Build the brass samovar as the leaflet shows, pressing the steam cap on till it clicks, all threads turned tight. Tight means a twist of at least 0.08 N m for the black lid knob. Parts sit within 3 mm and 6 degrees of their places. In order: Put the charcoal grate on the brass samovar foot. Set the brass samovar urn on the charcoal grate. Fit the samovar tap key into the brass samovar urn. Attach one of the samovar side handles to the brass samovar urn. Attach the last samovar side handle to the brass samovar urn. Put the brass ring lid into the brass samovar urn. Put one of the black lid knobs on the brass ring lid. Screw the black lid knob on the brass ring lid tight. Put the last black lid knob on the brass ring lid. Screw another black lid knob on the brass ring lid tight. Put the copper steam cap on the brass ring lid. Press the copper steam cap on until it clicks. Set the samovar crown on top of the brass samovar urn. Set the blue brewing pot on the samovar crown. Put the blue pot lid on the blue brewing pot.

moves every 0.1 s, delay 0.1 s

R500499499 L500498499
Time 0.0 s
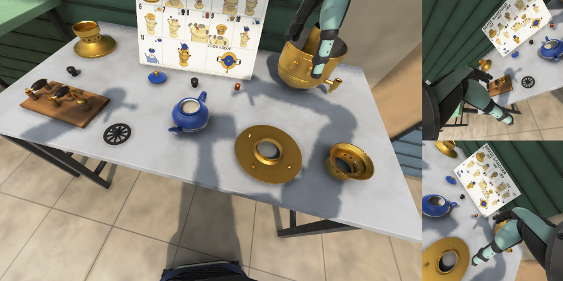C558 R536534312500600500491500600081t513490603i518589604m503590605e607512270 L424526285500600500509500400081t513510603i518411604m503410605e371518226

hold
Li501500500
R501498499 L501499499m501500500
Li502500500m502500500
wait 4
R500496499 L501501500i500501500
R500480499500504500500 L505514509t500494501i500509501m500506500
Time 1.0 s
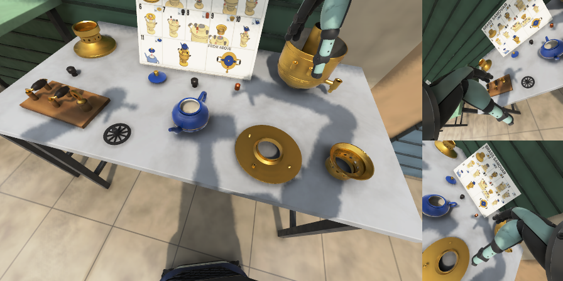C558 R536534312500600500491500600081t513490603i518589604m503590605e607512269 L424526285500600500509500400081t513510603i520411604m505410605e371518226

R501463499500508500500 L509529518t500489501i500514501m500512500
R501453499500511500500 L511539524t500488501i500514501m500512500
R504450499500514500500 L512543526t500488500i500512500m500512500
R511450499501515500500 L513544527t500489500i500511500m500512500
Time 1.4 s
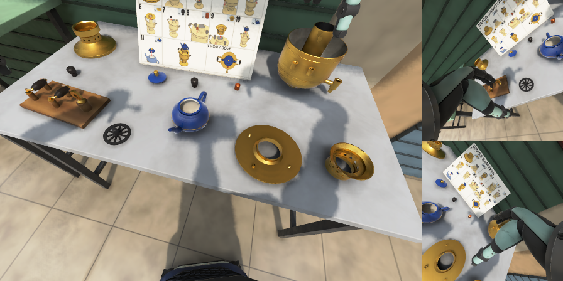C558 R536518312500600499504501600081t513490603i518589604m503590605e603504269 L428540294500600499509499400062t513499605i520426606m505422605e371523232

R520453499501516500500e490470483 L514544527t500488500i500510500m500512500
R533464500501518500500 L514544526t500489500i500505500m500511500
R543477501501518499500 L513544525t500496500i500504500m500505500
R549492502500518499500 L512545525t500497500m500503500e511540523
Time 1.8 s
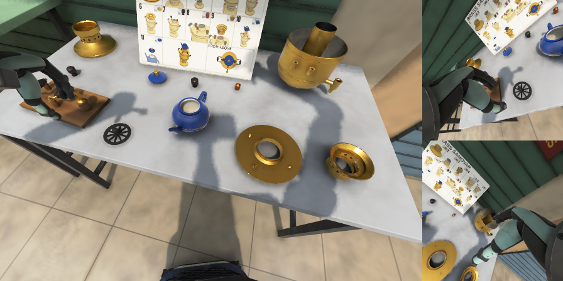C558 R547500313499600500530500595081t513490603i518589604m503590605e599492262 L434561306500600499509499400037t513486605i520436606m505436605e374534243

R551503502500519500500 L512546523t500498499i500503499m500502499e512542520
R551511502500519499500 L509543518t501488498i500507499m500507499
R551515502500519499500 L506537511t500499500i500501500m500501500
R550516501500518499500 L502521504i500498501
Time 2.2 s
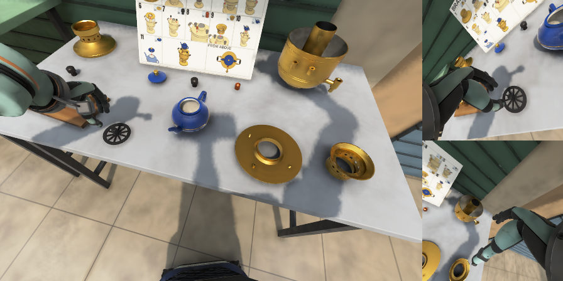C558 R569502314499600500556501583081t513490603i518589604m503590605e607493254 L438580315500600499509499400025t513479604i520442605m505441605e378550251

R548517501500517499500 L501506500t499504501
R548519501500516499500 Li500498500m500498500
R546522501500514499500
R539525501500512499500
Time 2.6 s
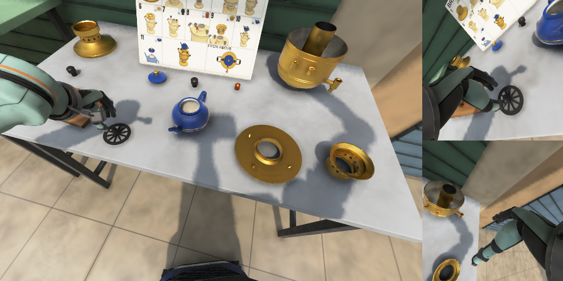C558 R588510315499600500573501569081t513490603i518589604m503590605e615500249 L438584316500600500509500400031t513483605i520439606m505439605e379554251

R530526501500509499500
R516515500501505499500 L499498499
R504504498
hold
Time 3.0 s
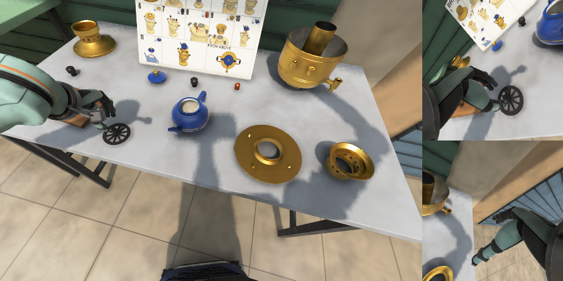C558 R601520315500600500582500558081t513490603i518589604m503590605e620507245 L438584316500600500509500400032t513483605i520438605m505438605e379554251

hold
R500498499
R500498499
R500497498 L500498499
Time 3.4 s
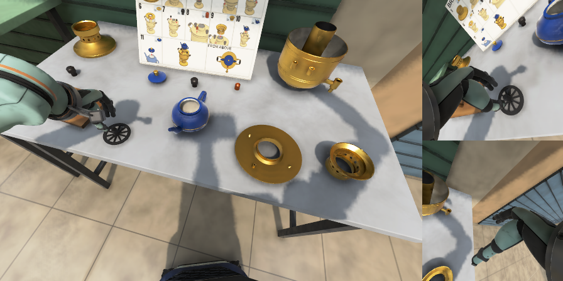C558 R601520315500600501582500558081t513490603i518589604m503590605e621507245 L438584316500600500509500400032t513483605i520438605m505438605e379554251

R499496498 L500497499
hold
hold
hold
L499510499
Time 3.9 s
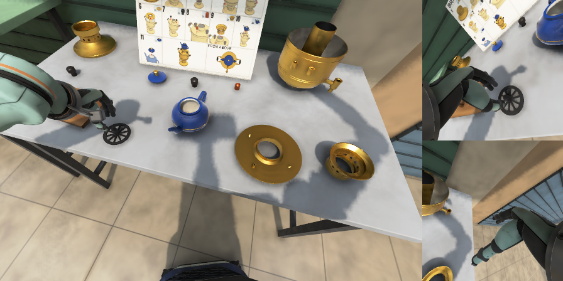C558 R601519315500600500582500558081t513490603i518589604m503590605e620507245 L438584316500600500509500400032t513483605i520438605m505438605e379554251

L498522500501499500500
R500498498 L499523500
L500517499
L499508499
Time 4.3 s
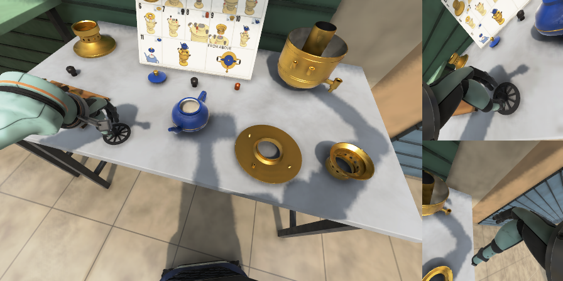C558 R601519315500600500582500558081t513490603i518589604m503590605e621507245 L438591316500600500510500400032t513483605i520438605m505438605e379558250

hold
hold
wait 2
Lt500494500i500505500m500504500
hold
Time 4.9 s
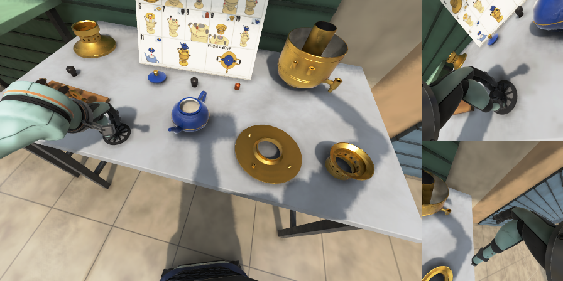C558 R601519315500600500582500558081t513490603i518589604m503590605e621507245 L438594316500600500510500400032t513483605i520439605m505438605e379560249

Lt500494500i500505500m500505500
Lt500495500i500506500m500505500
Lt500496500i500505500m500504500
Lt500495500i500506500m500505500
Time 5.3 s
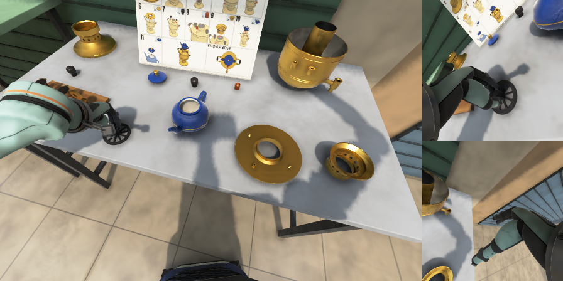C558 R601519315500600500582500558081t513490603i518589604m503590605e621507245 L438594316500600500510500400018t513476605i520446606m505444605e379560249

Lt500495500i500506500m500505500
Lt500495500i500506500m500505500
Lt500499500i500503500m500505500
Li500501499m500505500
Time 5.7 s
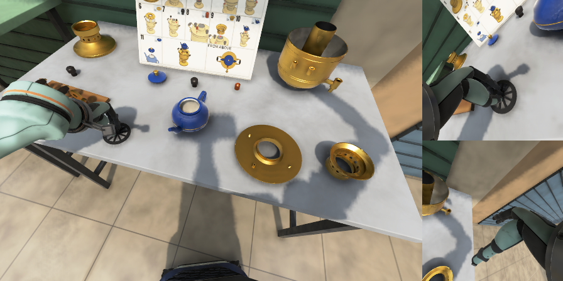C558 R601519315500600501582500558081t513490603i518589604m503590605e621507245 L438594316500600500510500400009t513472605i520451606m505450605e379560249

L500499499t500500499m500505500
Lt501493498i499504499m500500499
Lt501488497i499506499m500501499
Lm500501498
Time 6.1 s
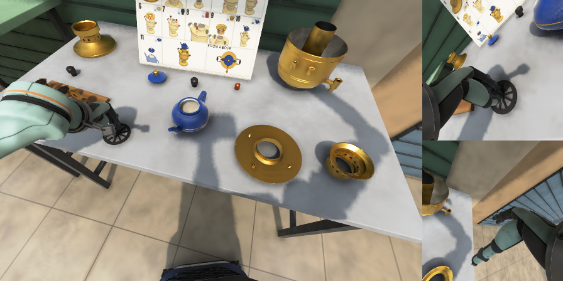C558 R601519315500600500582500558081t513490603i518589604m503590605e621507245 L438594316500600500510500400008t513472605i520452606m505452605e379560249

Li499506498m500503498
Lt501491497
Li498507498
hold
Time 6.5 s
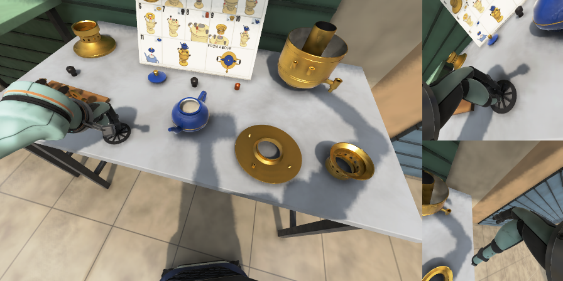C558 R601519315500600500582500558081t513490603i518589604m503590605e621507245 L438594316500600500510500400006t512471605i521452606m506452605e379560249

hold
L497485499500499500500
L491471499500496500500t503490497
L477466498500491500500
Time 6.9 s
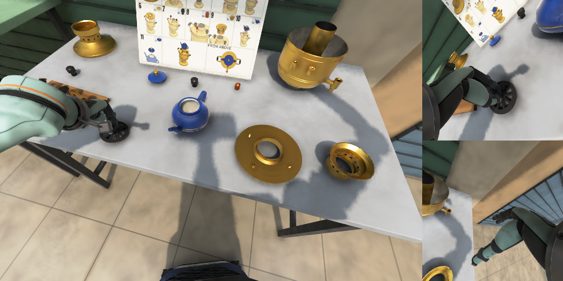C558 R601519315500600500582500558081t513490603i518589604m503590605e621507245 L437590316500600500511500401006t512471604i520452606m506452605e379558249

L463467497500486500500
L454471497500483500500t502489497i499507497m499504498
L452475497500482500500t502488496i498508497m499505498
L451477497500481500500
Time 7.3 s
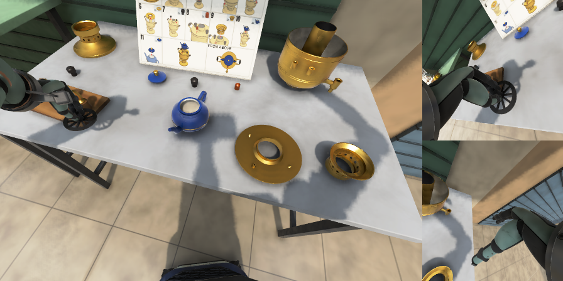C558 R601519315500600501582500558081t513490603i518589604m503590605e621507245 L420577315500600500533500405006t512471605i521452606m505452605e373546244

R500498499 L451478497500482501500t503488496
L454479497500485501500
L460482497500488500500
L477489497
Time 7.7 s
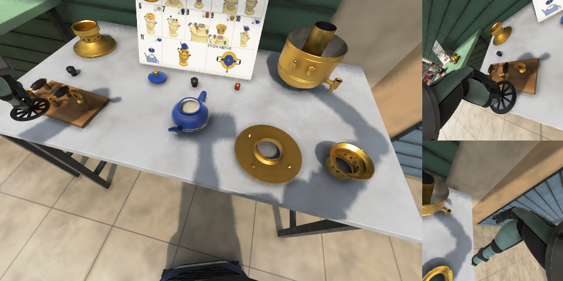C558 R601519315500600500582500558081t513490603i518589604m503590605e621507245 L399568314500600500555500417006t512470604i520452606m505453605e370537234

L493496498500498501500
L499498499
hold
hold
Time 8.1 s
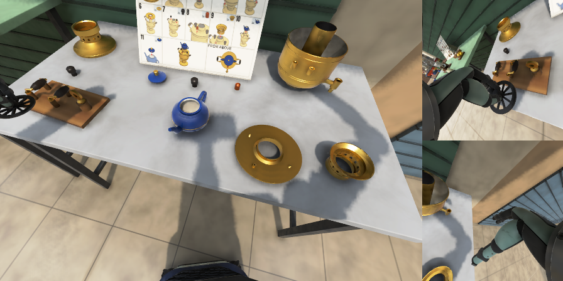C558 R601519315500600500582500558081t513490603i518589604m503590605e621507245 L395567314500600500558500419006t512470604i520452606m505453605e369534232

B507503494
B518507483
B530512471
L499503504 B541516461
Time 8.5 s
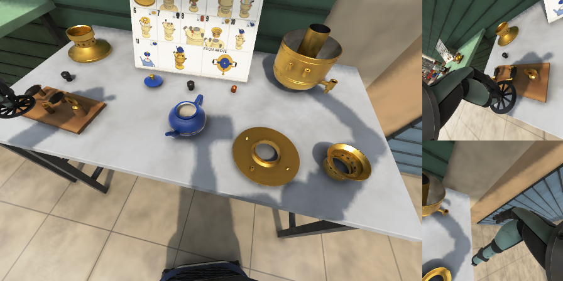C557 R601519316500600501582499558081t513490603i518589604m503590605e620507247 L395566315499600501558501419006t512470604i520452606m505453605e369535234

B549518453
B554520449
B555520447
B554519449
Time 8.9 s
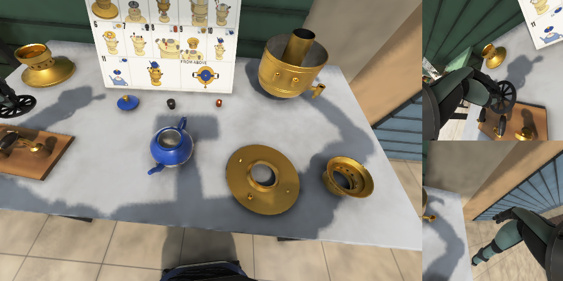C558 R601519316500600500582500558081t513490603i518589604m503590605e621507245 L395567315500600500558500419006t512470604i520452606m505453605e370535226

B549518454
B541516460
B531512469
B520508481
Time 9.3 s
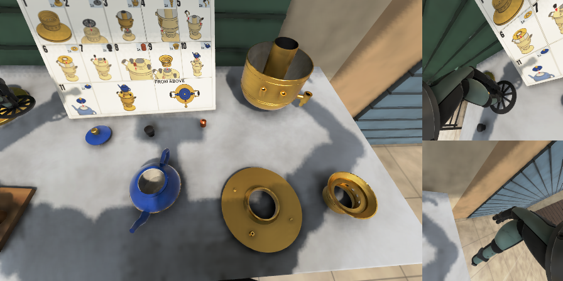C558 R601519315500600500582500558081t513490603i518589604m503590605e621506244 L396567314500600500558500419006t512470604i520452606m505453605e370534230

hold
hold
hold
Li498509497m500503499
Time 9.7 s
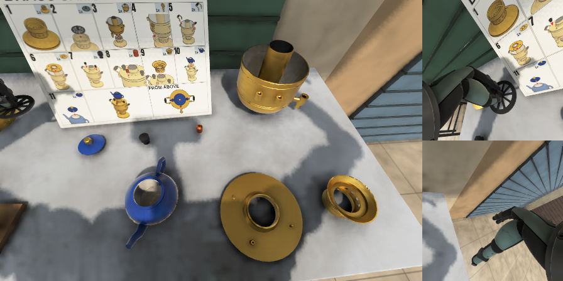C558 R601519315500600501582500558081t513490603i518589604m503590605e621507245 L396566314500600500558501419006t512470604i520452606m505453605e369534231

hold
hold
hold
hold
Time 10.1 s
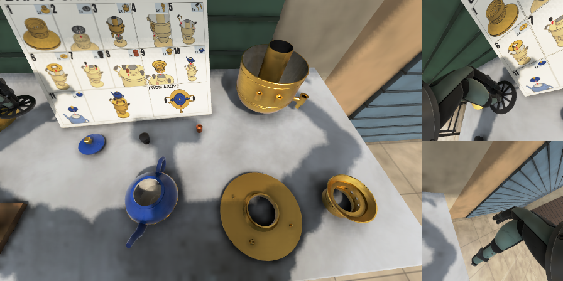C558 R601519315500600500582500558081t513490603i518589604m503590605e621507245 L395567314500600500558500419006t512470604i520452606m505452605e369534232

hold
hold
L484497503500496500500
L468495507500492500500
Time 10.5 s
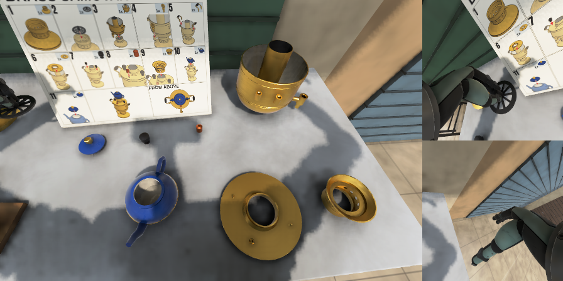C558 R601519315500600500582500558081t513490603i518589604m503590605e621507245 L395567315500600500559500419006t512470604i520452606m505452605e369534232

L459494508500488500500
L456494509500485500500
L455494510500484500500t502489497i498510496
L455494510500483500500
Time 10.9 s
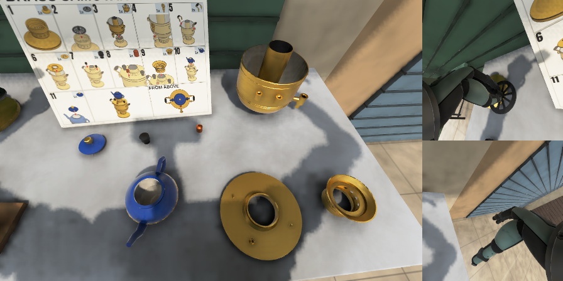C558 R601519315500600501582500558081t513490603i518589604m503590605e621507245 L376565319500600500573499432006t512470604i520452606m505452605e369535232

L455496509501482501500
L455497509501482501500
L455500510500484501500
L459505509500487501500
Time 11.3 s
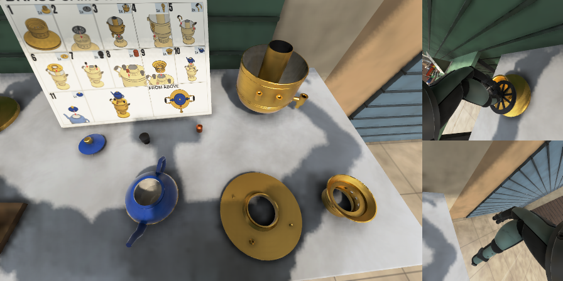C558 R601519315500600501582500558081t513490603i518589604m503590605e621507245 L356564324501600500589499454006t511471605i520453606m505453605e371537238

L472513506501491501500
L485517503501494501500
L494511500
L499502499
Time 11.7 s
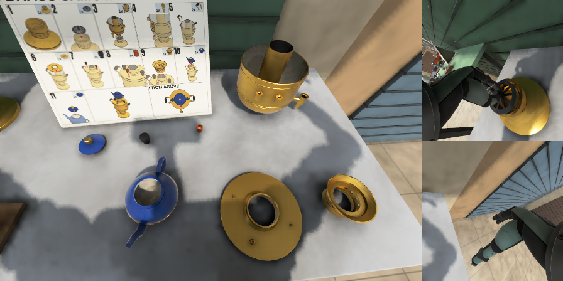C558 R601519315500600501582500558081t513490603i518589604m503590605e621507245 L345571326501600500594499465006t511471605i520453606m505453605e374541244

L501497499500500501500
L501497499
hold
hold
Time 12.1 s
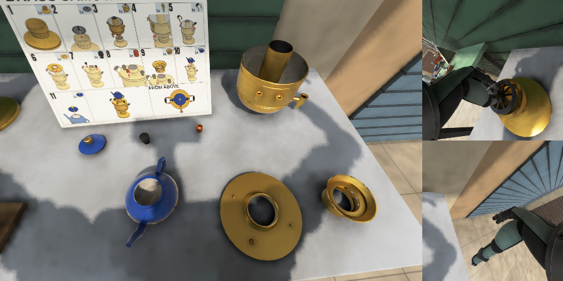C558 R601519315500600501582500558081t513490603i518589604m503590605e621507245 L345571326500600500594500465006t511471605i520453606m505453605e374541244

L500501499
L499505500
L499509500
L500511499t504488496i498508497
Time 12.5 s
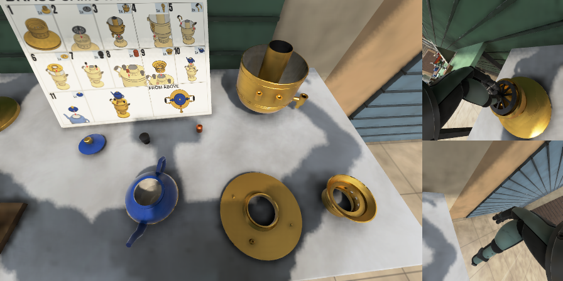C558 R601519315500600501582500558081t513490603i518589604m503590605e621507245 L345572327500600500594500465006t511471605i520453606m505453605e374542244

L500511499
L501509499
L501505498
hold
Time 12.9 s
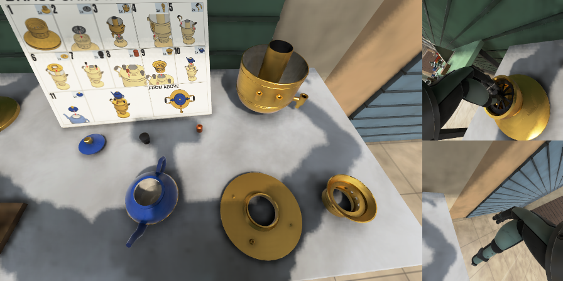C558 R601519315500600500582500558081t513490603i518589604m503590605e621507245 L345578327500600500594500465006t512471605i520452606m505453605e374544244

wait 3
Lt502494498i499505498m500502499
Lt500501500i500501500m500501500
Li500499500m500499500
Lt500501500i500498500m500498500
Lt500501500i500497500m500497500
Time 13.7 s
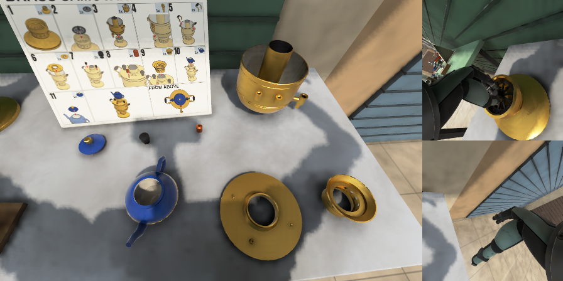C558 R601519315500600500582500558081t513490603i518589604m503590605e621507245 L344578327500600500594500465009t512473605i520451606m505452605e373544244

Lt500502500i500497500m500496500
Lt501508499i499491499m500491500
hold
Lt501505500i500494500
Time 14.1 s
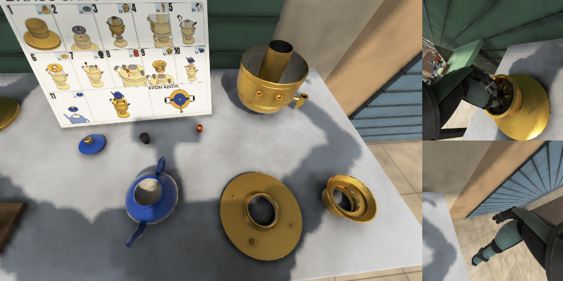C558 R601519315500600500582500558081t513490603i518589604m503590605e621507245 L344578327500600500594500465019t512477604i520445605m505445605e374544243

hold
hold
hold
L501486499t500504500i500496500m501495501
L503475498500499500500t500510500i500490500m501489501
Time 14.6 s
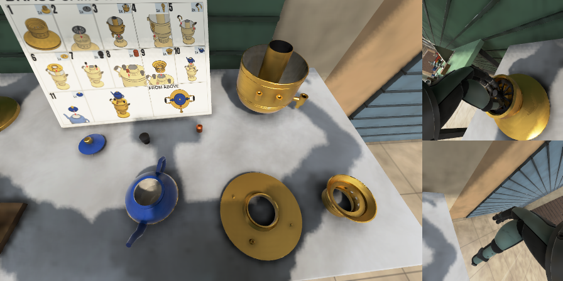C558 R601519315500600500582500558081t513490603i518589604m503590605e621507245 L345578327500600500594500465027t513481605i520441606m505442605e374544243

L514473490500497500500t500515500i500485500m500484501
L526478481501496500500t500517500i500483500m500483500
L532487476500496500500t500518500i500486500m500483500
L532497476500496500500i500490499m500488499
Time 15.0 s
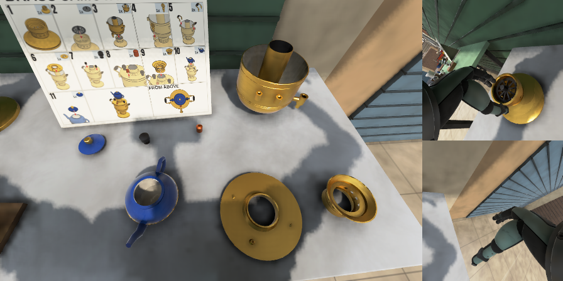C558 R601519315500600500582500558081t513490603i518589604m503590605e621507245 L352568322500600501595501469061t513497605i520423606m505424606e372540241

L520501484i500494499
L507500494
L501499499499500499500
hold
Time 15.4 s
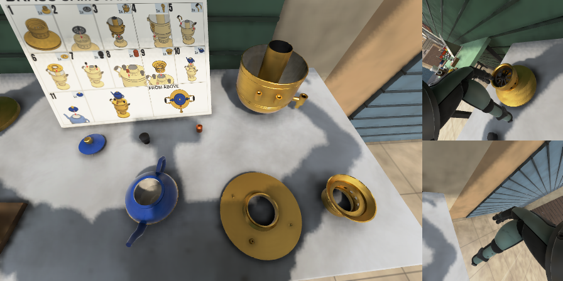C558 R601519315500600500582500558081t513490603i518589604m503590605e621507245 L359568317499600501596501472079t513507604i520415605m505414605e370537236

hold
R501494497 L501493498e502497503
R501488496501500500500e499489499 L501487497501500500500e502491501
R500482495e498483498 L501482497e503486501
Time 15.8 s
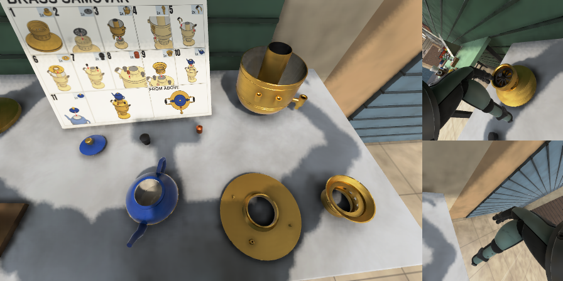C557 R601519316500600501582500558081t513490603i518589604m503590605e621508245 L359568317500600500596500472080t513507604i520415605m505414605e370538236

R500479496e497477497 L500479497e505484502
R500474497e497472497 L500474499e506482503
R501471498501500500500e496469497 L501472499e507479503
R501474498e496470496 L501474498e507479502
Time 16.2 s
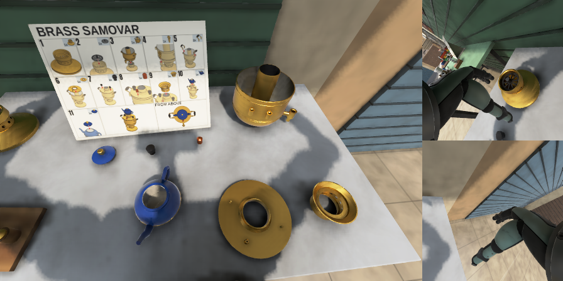C554 R600521322500600501581499558081t513490603i518589604m503590605e619510250 L358570323500600501596500472080t513507604i520415605m505414605e371542242

R500478499e496472497 L500478499501500500500e506482502
R500481500e497474498 L500481500e506484502
R500480499e497474497 L501481500e507482502
R500479498e497474497 L501479499e507481502
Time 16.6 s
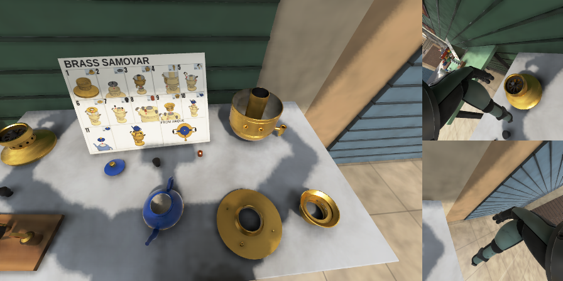C551 R599525329500600502581499558081t513490603i518589604m503590605e618509255 L357573330500600502596500472080t513507604i520415605m505414605e373544248

R501478498e496474498 L500478498e507481503
R501479499e496475498 L500479499e507482503
R500481500e496477499 L500481499e507484503
R500482500e496478500 L501482499e507484503
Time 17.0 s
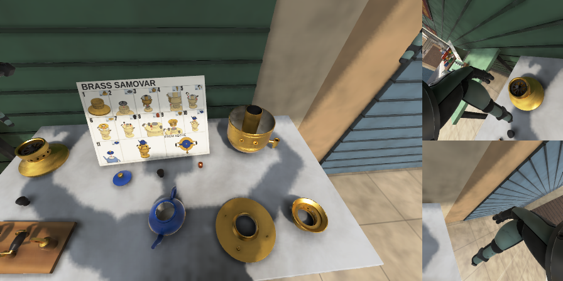C548 R599528336500600502581499558081t513490603i518589604m503590605e616510260 L357577337500600502596500472080t513507604i520415605m505414605e375548255

R500481499e497478499 L501482499e508483503
R500479499e496475499 L500479499e509481503
R500478499500500500500e495474499 L500478499e509480503
R500479499e495475500 L501479499500500500500e509481504
